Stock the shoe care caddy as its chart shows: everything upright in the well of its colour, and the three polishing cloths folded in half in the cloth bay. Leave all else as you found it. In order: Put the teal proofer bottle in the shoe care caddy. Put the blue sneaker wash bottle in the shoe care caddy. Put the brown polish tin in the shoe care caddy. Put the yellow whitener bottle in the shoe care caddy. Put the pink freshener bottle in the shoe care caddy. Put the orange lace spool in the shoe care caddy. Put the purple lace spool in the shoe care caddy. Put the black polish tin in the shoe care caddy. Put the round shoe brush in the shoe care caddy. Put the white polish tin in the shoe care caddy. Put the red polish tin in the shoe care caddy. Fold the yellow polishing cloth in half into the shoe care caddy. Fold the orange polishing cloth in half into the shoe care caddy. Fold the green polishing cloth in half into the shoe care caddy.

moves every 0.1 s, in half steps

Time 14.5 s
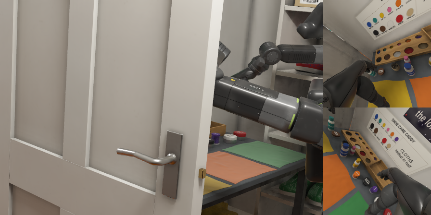C511 R577587725500600500405500530096t515488623i521606624m504606625r487607622l472604602e679537723 L521583653500600500596500470096t515512623i521394624m504394625r487393622l472396602e531549568

R500498498 L500498498
B502505500
B507516500
B512527500
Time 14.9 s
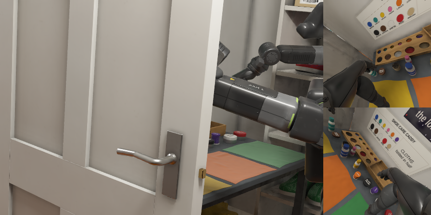C511 R575588723499600499405500530096t515488623i521606624m504606625r487607622l472604602e677537721 L520583651499600499595500470096t515512623i521394624m504394625r487393622l472396602e529549566

B514530500
B511523500
B507511498
B508503488
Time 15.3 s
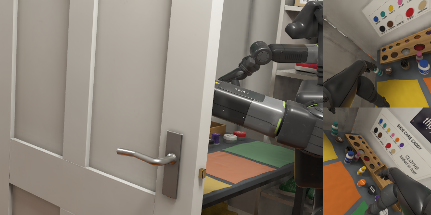C511 R567587714501600500405500530096t515488623i521606624m504606625r487607622l472604602e670537713 L511584642501600501595500470096t515512623i521394624m504394625r487393622l472396602e522549558

B513501478
B515502476
hold
B503501496
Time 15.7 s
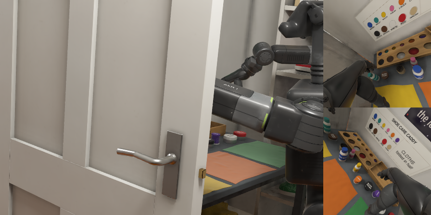C511 R569588720500600500406500535096t515488623i521606624m504606625r487607622l472604602e672537712 L510584650500600500594500465096t515512623i521394624m504394625r487393622l472396602e516549565

B501501499
B502501497
B503501495
B504501494
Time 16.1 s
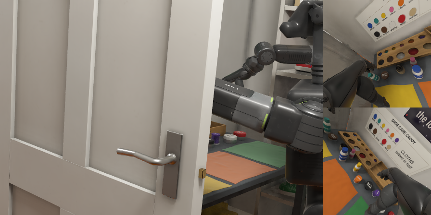C511 R571587720500600500407500536096t515488623i521606624m504606625r487607622l472604602e672537711 L511583651500600500593500464096t515512623i521394624m504394625r487393622l472396602e515549566

B506501492
B506501491
B507501489
B507502489
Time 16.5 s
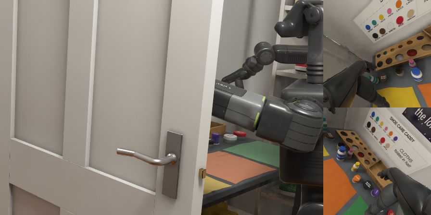C511 R572587722500600500408500538096t515488623i521606624m504606625r487607622l472604602e673537711 L509583655500600500592500462096t515512623i521394624m504394625r487393622l472396602e512549569

B508502488
B509502487
B510502486
B510502485
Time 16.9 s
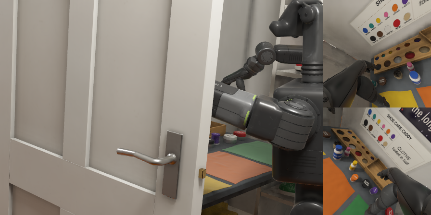C511 R573587724500600500409500542096t515488623i521606624m504606625r487607622l472604602e673537709 L508583659500600500591500458096t515512623i521394624m504394625r487393622l472396602e507549573

B510502484
B511502484
B511502484
B511502483
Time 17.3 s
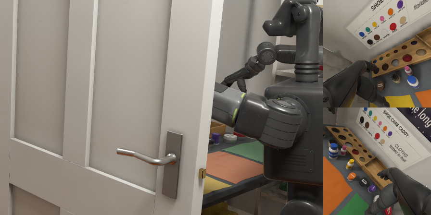C511 R575587727500600500411500546096t515488623i521606624m504606625r487607622l472604602e674537707 L507583665500600500589500454096t515512623i521394624m504394625r487393622l472396602e502549579

B511503483
B511503483
B511502483
B511502483
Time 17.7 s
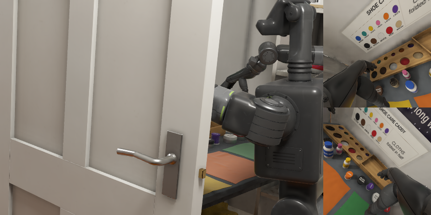C511 R577587730500600500414500550096t515488623i521606624m504606625r487607622l472604602e675537705 L506583671500600500587500450096t515512623i521394624m504394625r487393622l472396602e497549586

R500498498 B511502484
B510502485
B510502485
B509502486
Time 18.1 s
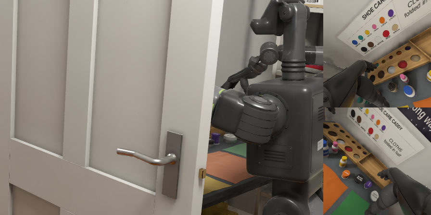C511 R579587732500600500416500554096t515488623i521606624m504606625r487607622l472604602e676537704 L506583677500600500584500446096t515512623i521394624m504394625r487393622l472396602e493549592

B509502487
B508502488
B508502489
B507501490
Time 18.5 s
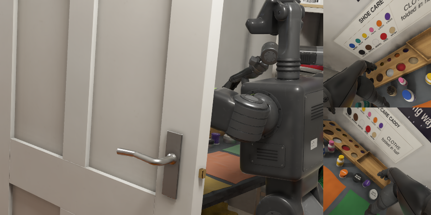C511 R580587734500600500418500557096t515488623i521606624m504606625r487607622l472604602e677537702 L505583682500600500582500443096t515512623i521394624m504394625r487393622l472396602e489549597

B506501491
B504501492
B504501494
B503501496
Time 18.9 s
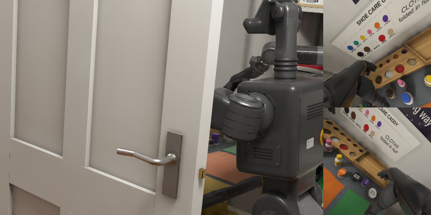C511 R581587735500600500419500559096t515488623i521606624m504606625r487607622l472604602e677537701 L505583684500600500581500442096t515512623i521394624m504394625r487393622l472396602e488549601

B502501497
hold
hold
hold
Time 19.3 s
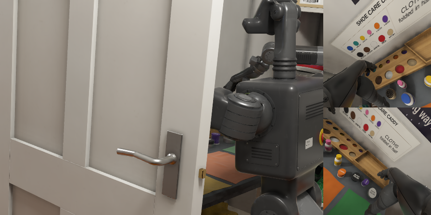C511 R581587735500600500419500559096t515488623i521606624m504606625r487607622l472604602e677537701 L505583685500600500581500441096t515512623i521394624m504394625r487393622l472396602e487549601

hold
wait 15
R499500498 L500500498
Re501492504 Le502494500
Re501486506 Le504490499
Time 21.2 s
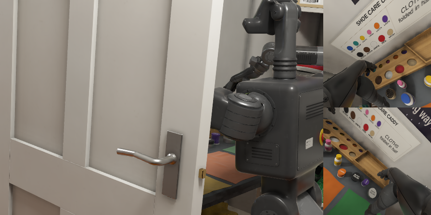C511 R581588735500600500419500559096t515488623i521606624m504606625r487607622l472604602e677537701 L505584685500600500581500441096t515512623i521394624m504394625r487393622l472396602e487549601

Re503480507 L499498498e505484495
Re500480508 Le505484495
Re502478509 L499500498e505480495
R500500498e502476511 Le507478496
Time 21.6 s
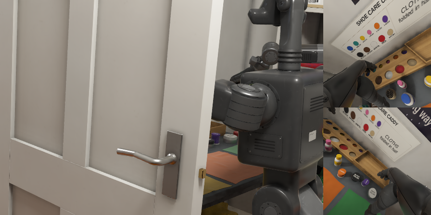C511 R581588735500600500419500559096t515488623i521606624m504606625r487607622l472604602e677533703 L505583685500600500581500441096t515512623i521394624m504394625r487393622l472396602e488545600

R500500498e502474511 Le507478496
Re500474510 Le507476496
Re500476510 Le507478497
Re500476510 Le507476497
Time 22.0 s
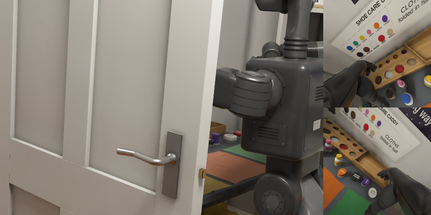C511 R581588735500600500419500559096t515488623i521606624m504606625r487607622l472604602e677528705 L505584685500600500581500441096t515512623i521394624m504394625r487393622l472396602e489540599

Re500474510 Le507476497
Re498474510 L501498496e507476497
Re498476510 Le506476499
R499496498e498476508 Le506476499
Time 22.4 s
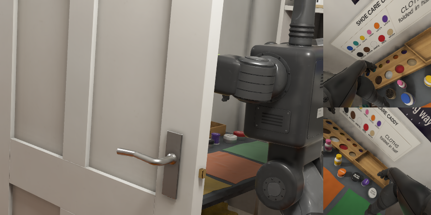C511 R581588735500600500419500559096t515488623i521606624m504606625r487607622l472604602e677523707 L505584685500600500581500441096t515512623i521394624m504394625r487393622l472396602e490536598

Re498478508 Le506478499
Re499482506 L500498498e506484501
Re499486504 Le504486501
R501498496e500490502 Le503490503
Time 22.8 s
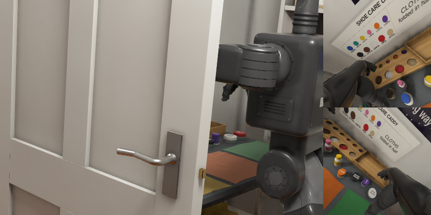C511 R581588735500600500419500559096t515488623i521606624m504606625r487607622l472604602e676520708 L505584685500600500581500441096t515512623i521394624m504394625r487393622l472396602e491532598

Re498490501 L500496498
hold
hold
hold
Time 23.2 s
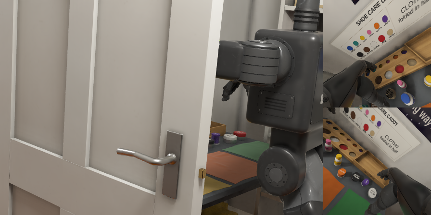C511 R581588735500600500419500559096t515488623i521606624m504606625r487607622l472604602e676519708 L505584685500600500581500441096t515512623i521394624m504394625r487393622l472396602e491531598

hold
hold
Lr500501500
Li501500500m501500500r500518501l500505503
Li502500500r501548490l503533506
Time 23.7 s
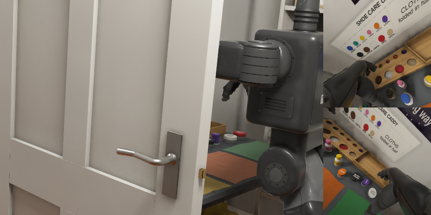C511 R581587735500600500419500559096t515488623i521606624m504606625r487607622l472604602e676519708 L505583685500600500581500441096t515512623i522394624m504394625r488403623l472398604e491531598

Lm502500500r502563461l507560489
Li502500500r502546449l507559461
Lr502520458l502532454
Lr501503482l501507468
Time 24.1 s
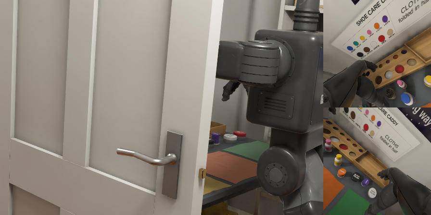C511 R581587735500600500419500559096t515488623i521606624m504606625r487607622l472604602e676519708 L505583685500600500581500441096t515512623i524395624m506394625r490460572l478462567e491531598

Ll501499491
Lr500500495l501500496
hold
L505498497500504498500r500499497l500500498e500514500
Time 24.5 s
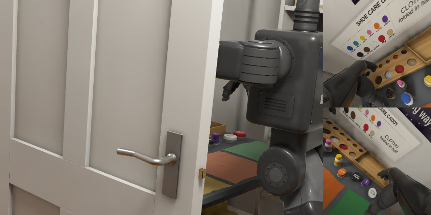C511 R581587735500600500419500559096t515488623i521606624m504606625r487607622l472604602e676519708 L505583685500600500581500441096t515512623i524395624m506394625r490460566l479461560e491531598

L511500496501508496500r500500499l500500499e499530498
L516500493501514494500e496546491
L518498492504516493500e495558485
L515494489504518491500e497570479
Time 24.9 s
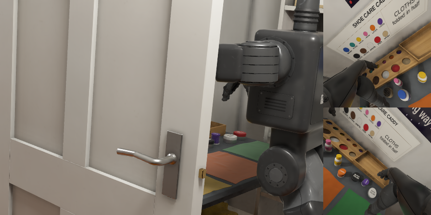C511 R581587735500600500419500559096t515488623i521606624m504606625r487607622l472604602e676518708 L509583684504600501575498434096t515512623i524395624m506394625r490460566l479461560e490539596

L506494483506518491500e500584473
L493494476508518494500e502594466
L477494466509514496500e508598459
L461498456509510496500e513600454
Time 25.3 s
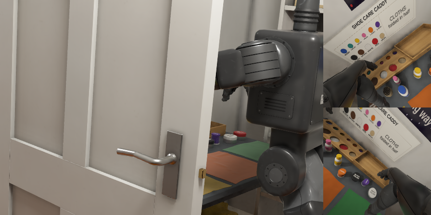C511 R581587735500600500419500559096t515488623i521606624m504606625r487607622l472604602e676519708 L507582680509599505567498426096t515512623i524395624m506394625r490460566l479461560e491556589

L443502444506506499500e521598447
L430512432504502501500e526598442
L420516420503498505500e531590439
L415526406499492506500e533584436
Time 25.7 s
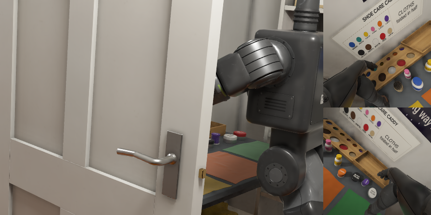C511 R581587735500600500419500559096t515488623i521606624m504606625r487607622l472604602e676518708 L493585666508599508567501426096t515512623i524395624m506394625r490460566l479461560e495575577

L418528401496490507500e537572439
L425532398492488508500e536562443
L432532402492488508500e535552447
L446530407490490506500e529542453
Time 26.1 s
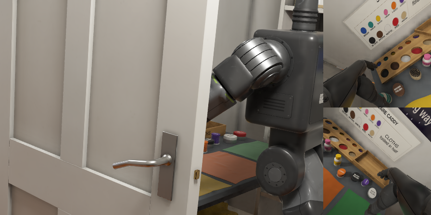C511 R581588736500600500419500559096t515488623i521606624m504606625r487607622l472604602e676518708 L478591648503600504572501431096t515512623i524395624m506394625r490460566l479461560e502587566

L461524419490492506500e525530463
L477514441493494504500e516518477
L487508468495496503500e509510488
L492504490
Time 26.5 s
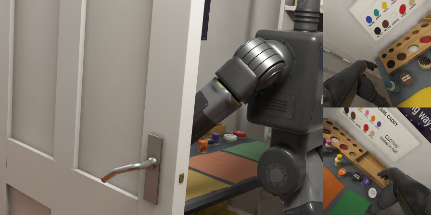C511 R582587735500600500419500559096t515488623i521606624m504606625r487607622l472604602e676518708 L473594638500600500575500434096t515512623i524395624m506394625r490460566l479461560e506592560

hold
L498498500
hold
hold
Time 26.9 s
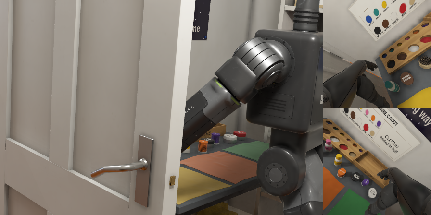C511 R581587735500600500419500559096t515488623i521606624m504606625r487607622l472604602e676518708 L473594638500600500575500433096t515512623i524395624m506394625r490460566l479461560e505592560

hold
hold
hold
hold
